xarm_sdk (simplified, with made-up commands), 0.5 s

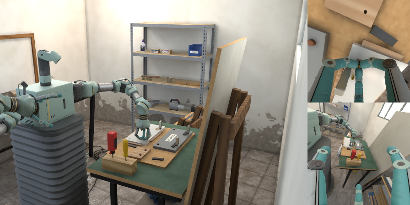R 374 -300 462, 19 94 -29, 95 -25 -17, 142, tips 0 -82 147, 71 41 147, -71 41 147. L 440 414 43, 0 0 -100, -59 -81 0, 6, tips 0 12 132, 9 -5 132, -10 -5 132. Base. Camera 1343 -1160 859, -44 85 -29, 88 47 1
right.set_servo_cartesian([374.2, -300.3, 462.3, -150.2, -70.4, 47.1])
right.set_gripper_position(850)
right.move_thumb(0.0, -81.8, 146.7)
right.move_index(70.7, 40.8, 146.7)
right.move_middle(-70.7, 40.8, 146.7)
left.set_servo_cartesian([439.9, 413.7, 43.1, 180.0, 0.0, -36.2])
left.set_gripper_position(38)
left.move_thumb(0.0, 11.6, 131.5)
left.move_index(9.4, -5.0, 132.0)
left.move_middle(-10.0, -5.3, 131.8)
base.move(0.0, 0.0, 0.0)

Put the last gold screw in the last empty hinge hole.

right.set_servo_cartesian([374.4, -300.1, 462.3, -150.4, -70.3, 47.3])
left.set_servo_cartesian([439.8, 413.1, 39.5, 180.0, 0.0, -36.2])
left.set_gripper_position(28)
left.move_thumb(0.0, 11.5, 131.3)
left.move_index(8.5, -4.6, 131.4)
left.move_middle(-9.8, -4.2, 132.0)
base.move(0.1, -0.2, 0.0)
